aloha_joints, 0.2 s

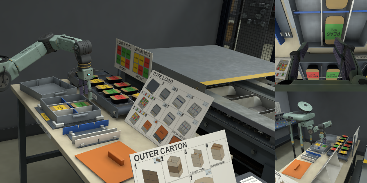R joints -27 112 74 110 -109 -96 -86, 613 -237 936, 12 0 -99, 1 100 0, 68. Torso joints 563. Base. Camera -78 -1677 1549, 54 77 -34, 84 -54 9
[-0.467, 1.962, 1.298, 1.916, -1.907, -1.671, -1.503, 0.57, 0.563, 0.000, 0.000, 0.000]

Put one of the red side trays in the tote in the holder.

[-0.402, 1.970, 1.349, 1.760, -1.822, -1.666, -1.389, 0.57, 0.562, 0.000, 0.000, 0.000]
